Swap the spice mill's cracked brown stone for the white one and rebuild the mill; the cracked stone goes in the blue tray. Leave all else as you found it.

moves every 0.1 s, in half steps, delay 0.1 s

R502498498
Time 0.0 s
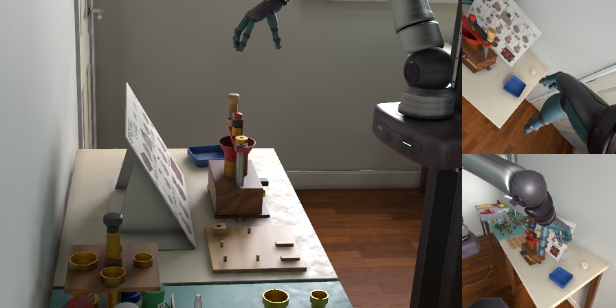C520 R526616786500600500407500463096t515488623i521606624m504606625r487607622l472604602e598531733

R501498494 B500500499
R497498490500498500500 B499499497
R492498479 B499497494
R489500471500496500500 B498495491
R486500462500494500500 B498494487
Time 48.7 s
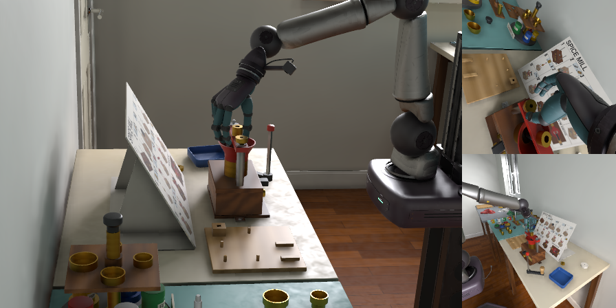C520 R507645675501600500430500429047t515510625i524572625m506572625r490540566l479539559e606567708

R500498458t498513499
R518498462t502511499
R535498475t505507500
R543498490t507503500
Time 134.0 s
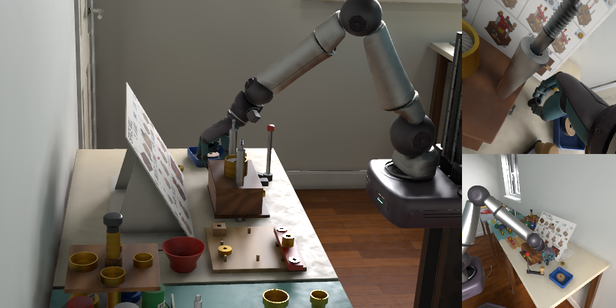C520 R498686730500600500401500487012t515531624i524558626m506558624r490540562l479540556e582576704

R502484502r500500497l500500498
R502474500
R502448500i499494498r500501497l500501498
R502420498
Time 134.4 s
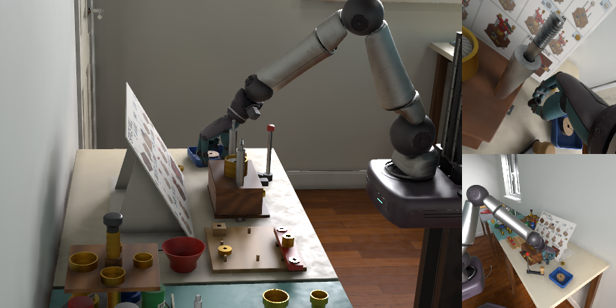C520 R498684731500600500401500487012t515531624i524558626m506558625r490540559l479540553e583576704

R502390498e558476482
R505372494r500501498l500501499e566474483
R505362490e570474487
R508360485e571476495
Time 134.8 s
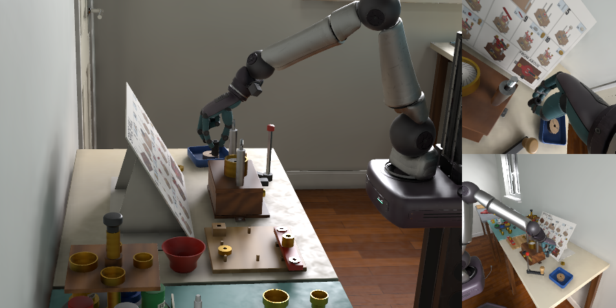C520 R498663730500600500401500487012t515531624i524558626m506558625r490541557l478541552e595571701

R510360479r499502499l500501499
R515364471500498500500
R521370456t501511497m500495499
R526382440t501510497m500496499
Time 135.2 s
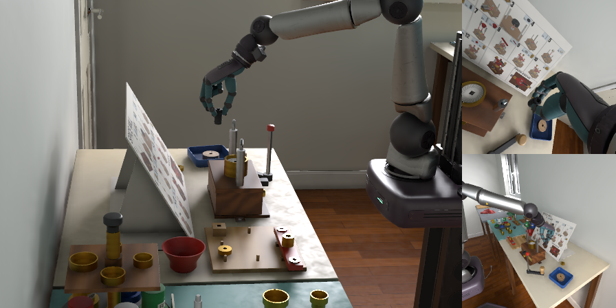C520 R500640725500600500401500486012t515531624i524558626m506558625r490543556l478542551e607567702

R532410421498498498500t501509497
R540442408500496498500t501510497
R543484394t501511497i499493498m499495498
R545518390500496500500t501513496m499494497
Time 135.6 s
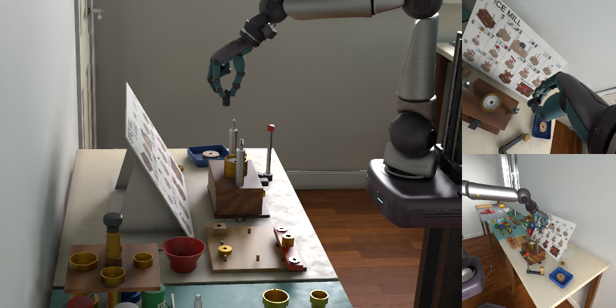C520 R505629713500600500401500485012t515531624i524558626m507558625r490543556l478542551e617565707

R540558404
R532586423498496500500t501511497m500495498
R523602450t501509498i499495498m500496499
R513602471
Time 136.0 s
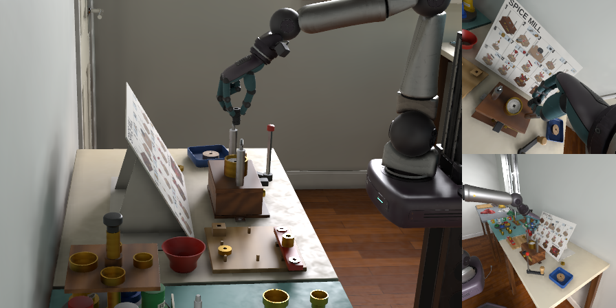C520 R511638697500600500401500483011t515531624i524557626m506558625r490543556l478542551e623565713

R507578491m500496498
R504552498
R502528502500500502500
R502514502
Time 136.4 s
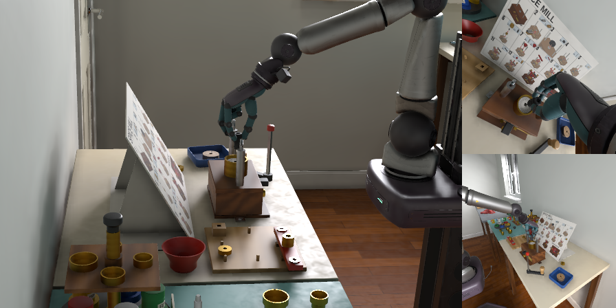C520 R512651694500600500402500482011t515531624i525557626m506558625r490543556l478542551e620565708

R502508502
hold
hold
hold
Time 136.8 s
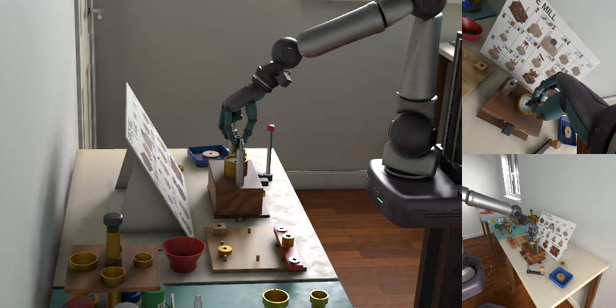C520 R512653694500600500402500482011t515531624i525557626m506558625r490543556l478542551e619565708

hold
R500512502500498500500t501507498i499496499m500497499
R498526502500496500500t501505499m500498499r500500501l501500501
R498534502t500504499i499497499l501499501
R500532502r500499502l501499502
R502520500t500503499m500499499r500499502l500499502
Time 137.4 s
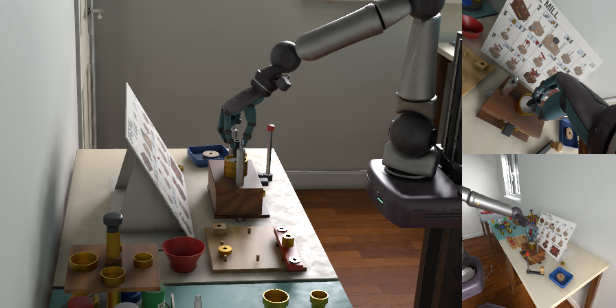C520 R512656694500600500402500481012t515531624i525557626m506558625r490543556l478542551e617565706

R502512502i499498499r500499503l500499502
Rm500499500
Rt501505499l501500501
hold
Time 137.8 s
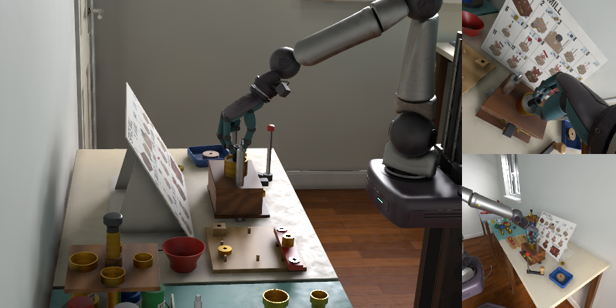C520 R512659694500600500402500481013t515530624i524558626m506558625r490542560l478540554e616566705

hold
Rt500502500i500499500
Rt500499500i500499500m500500499l499500500
Rt500497500i500502500m500502500
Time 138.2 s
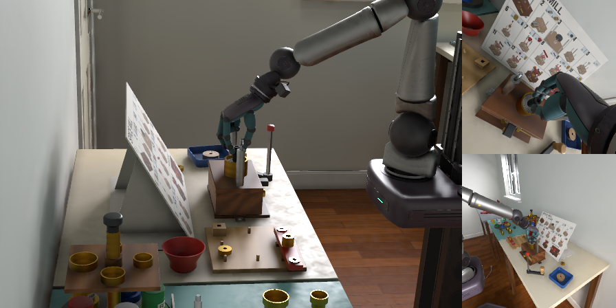C520 R512659694500600500402500481013t515530624i524558626m506558625r490542560l479541554e616566705

Rt500496500i500504500m500505500
Rt500490499i500514499m500513500r500499501l501500501
Rt500480500i500524500m500523500r500500502l501499503
Rt500470500i500532500m500531500r500500503l501499503
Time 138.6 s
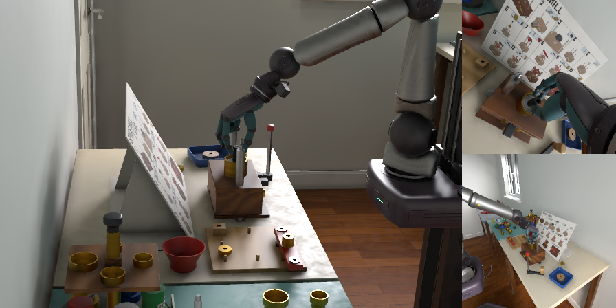C520 R512659694500600500402500481024t515525624i524563626m506564625r490541560l478541554e616566705

Rt500469499i499533499m500533500r500500503l501499503
Rt500480499l501499502
Rr500500502l500500502
Ri500502500r500500502
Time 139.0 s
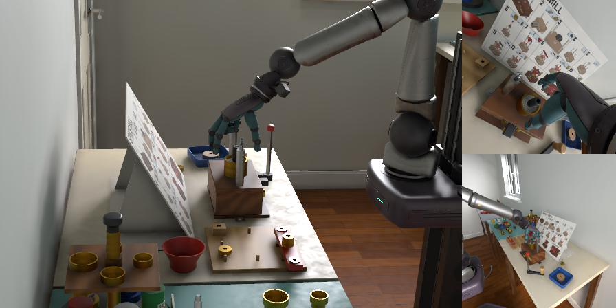C520 R512659694500600500402500481096t515491624i524602625m506602626r490541564l479539558e616566705

Rl500500501
Rr500499501
R502498500
R502494500
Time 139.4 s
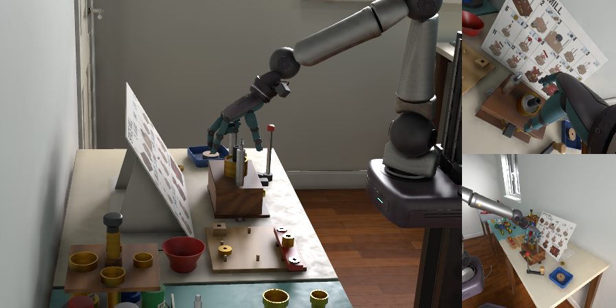C520 R512659694500600500402500481096t515489623i524604625m506605625r490541566l478539559e616566705

R502492502
R502484502
R502476502
R501462494
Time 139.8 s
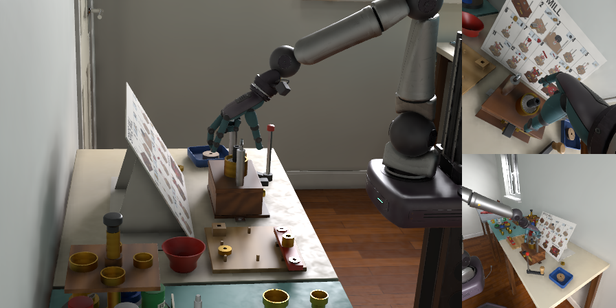C520 R512657694500600500402500481096t515489623i524604625m506605625r490540566l479539559e616565705

R500446482
R496444455
R494456423500502500500e506502482
R491480395e492506455
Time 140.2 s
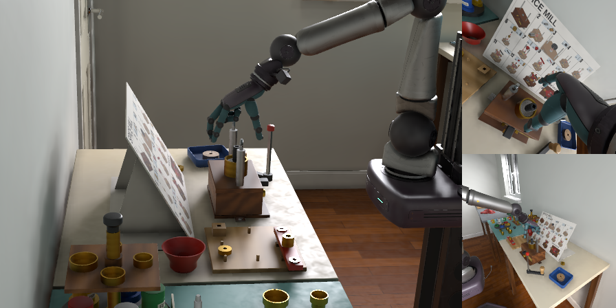C520 R511649690500600500402500481096t515489623i524604625m506605625r490540566l479539559e619565707

R489502374e483512430
R487518366500502500500
R488530364500504500500
R488536364
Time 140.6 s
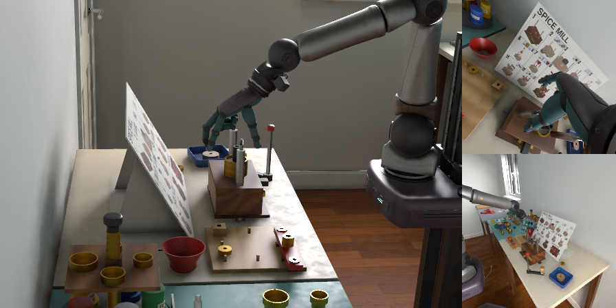C520 R509649669500600500402500482096t515489623i524604625m506605625r490540566l479539559e617567698

R489542366
R487544368498502502500
R485548370
R479548371498504500500
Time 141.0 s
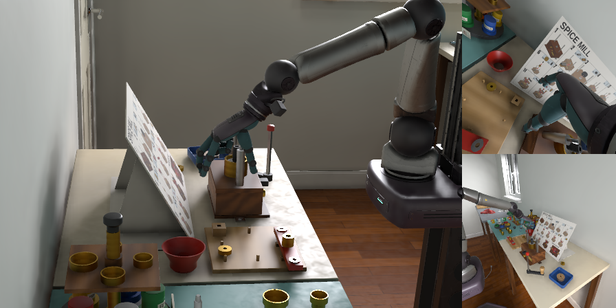C520 R506658644500600500401500484096t515489623i524604625m506605625r490540566l479539559e611574678

R473550373500504500500
R464550376
R456552381
R445550392498502502500e444588416
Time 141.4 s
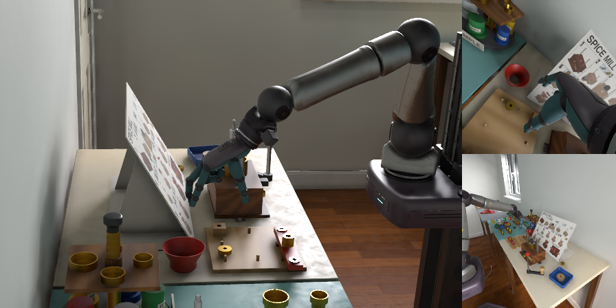C520 R500666623500600501401501486096t515489623i524604625m506605625r490540566l479539559e605585662

R433548407
R431540429
R436530455
R452522477
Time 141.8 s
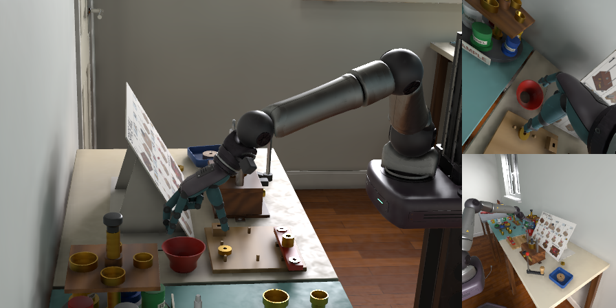C520 R491673609500600500401500487096t515489623i524604625m506605625r490540566l479539559e597596653

R473520493500500500500
R490518499
R500516502
R502508502
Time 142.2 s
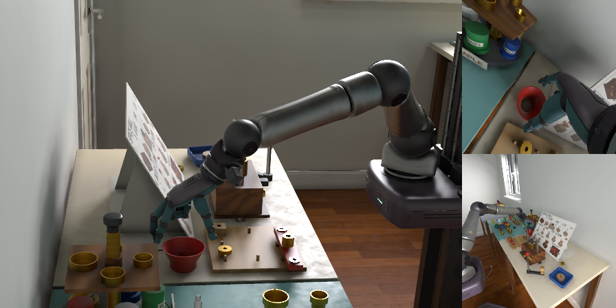C520 R486677607501600500401501487096t515489623i524604625m506605625r490540566l479539559e590602651

R502504502
hold
hold
hold
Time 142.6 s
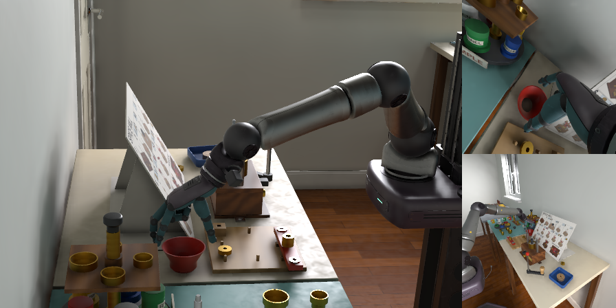C520 R486678607500600500401501487096t515489623i524604625m506605625r490540566l479539559e590603651

hold
R502512504
R501526506
R501530506
R501522506
hold
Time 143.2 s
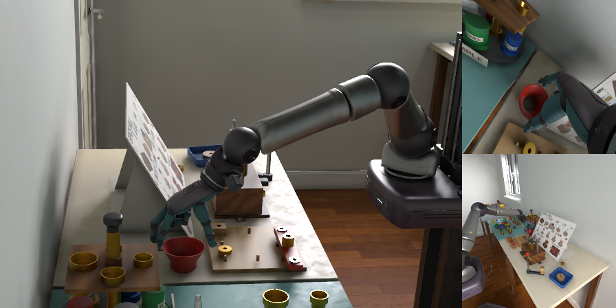C520 R486681608501600500401501487096t515489623i524604625m506605625r490540566l479539559e590604650

hold
hold
hold
Rt500508501i500494501m500495500
hold
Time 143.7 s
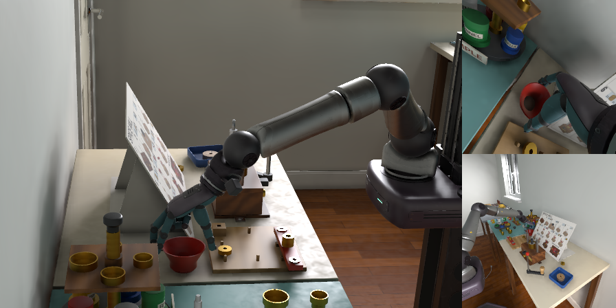C520 R486683608500600500401500487096t515491624i524602625m506604625r490540566l479539559e590604650

Ri500495500m500495500
Rt500509502i500497501m500496501
Rt501530501i499487502m500486500r500500498l500500498
Rt502548496i499477502m500478498r500500497l501500497
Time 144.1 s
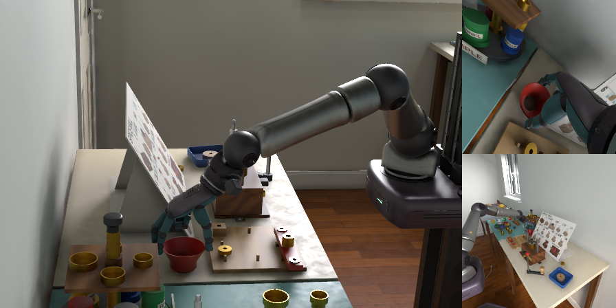C520 R486683608500600500401500487084t515499625i524599626m506597626r490540565l478539559e590604650

Rt502544496i498476502m500480498
Rt502541496i498476502r500500497l501501497
Rt503535497i498479501m500483499r500500497
Rt503532498i498480501m500485499l500500498
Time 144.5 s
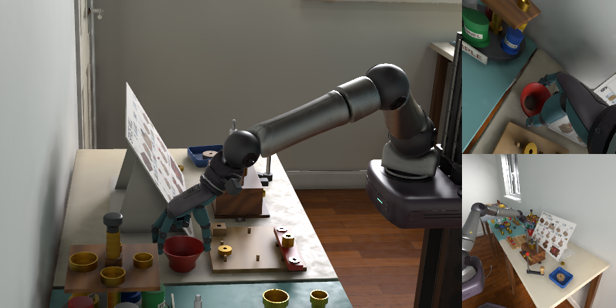C520 R486683608500600500401500487082t514500625i524599626m506596625r490540562l479540556e590604650

Rt502529499i499483502m500486500r500500497l500500498
Rt502525500i499487502m500490500l500501498
Rt501516501i499491502m500494500r500501497l500501498
R502496502t501512501i499493501m500496500l500501498
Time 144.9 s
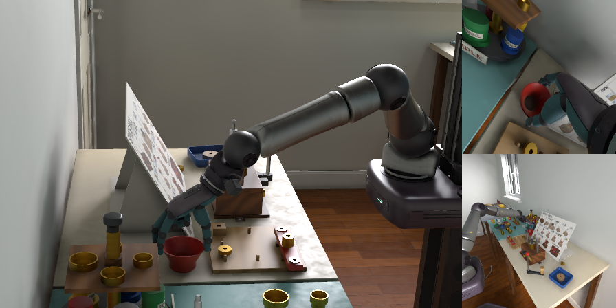C520 R486683608500600500401500487082t515500625i524599626m506596626r490540559l479540553e590604650

R502492502t501510501i499493501m500496500r500501498
R502484502t501510501i499492501l500501499
R504474502i499493501m500497500r500501499l500501499
R514458505t500509501i499494501
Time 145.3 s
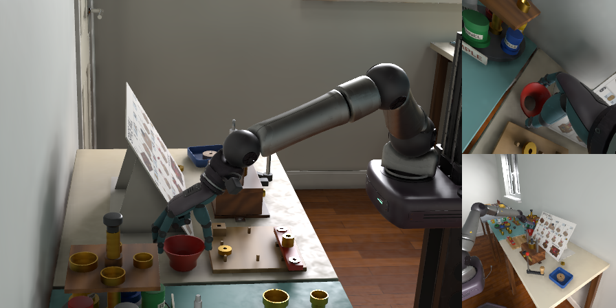C520 R486682608501600500401501487084t515498625i524598625m506596626r490541557l478541551e590604650

R527440509t500508501i499495501m500498500r500501499
R544416521t500507501i499496501r499501499
R555400534i499495501m500499500
R559388550
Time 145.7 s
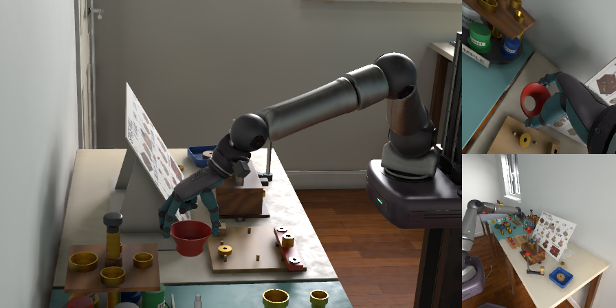C520 R490672610500600500401500487085t515498625i523599625m506597625r490542556l478542551e594599652

R560388566t500510501i500493501m501497500
R556394582t500511501m501496500
R549402595t500512501i499493501e559430570
R541412607i499492501m500496500
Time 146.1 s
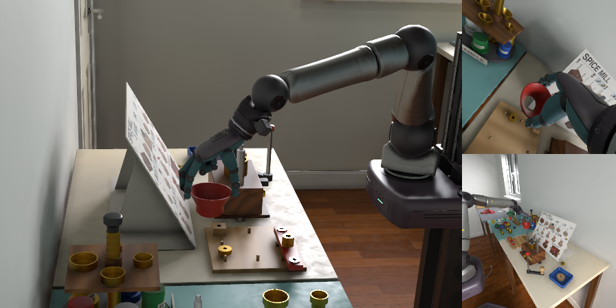C520 R500654621500600500401500487084t515498625i524598625m507596625r489543556l478542551e604585662

R537420614t500510501i499494501r500501500
R532428622t500508501m500497500
R527434627t500506500i499496501m500498500
R523442631t500505500m500499500r500500501l501500501
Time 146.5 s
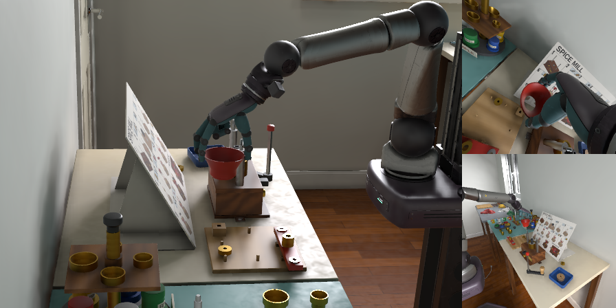C520 R506639642500600500401500487084t515498625i524598625m506596625r490543556l478542551e615572680

R521448635t500505501r500499502l501499502
R518456639t500503501i500497501m501500500r500499502
R518462639r500499503l500499502
R518472643t501505501i500496501l500499502
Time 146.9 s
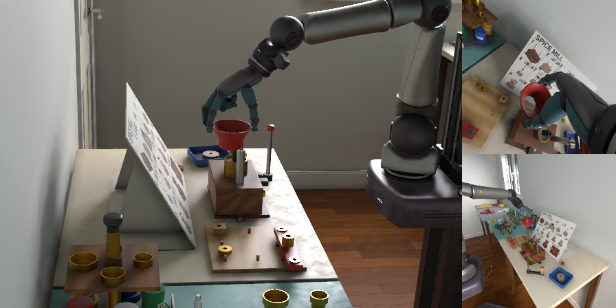C520 R508632662500600500401500486086t515497625i524598626m507597625r490542558l479541553e618567693

R516484640t501510501i499493501m500497500
R515508634t501516501i499490501m499493500r500500499l501500500
R514532618t501521501i499488501m499491500r500501498l501501498
R513562588t501518501i499490501m500493500r500501497
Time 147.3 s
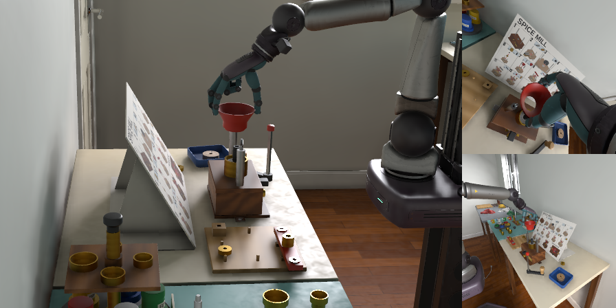C520 R511631684500600500401500487083t515498625i524598625m506596625r490542559l478540554e622565710

R508582559t501513501i499493501m500496500l500501498
R505584531t500509501i499495501m500498500r500501498
R503570514t500506501i500496501m500499500
R502546504t500504500i500497501m500499500r499500500
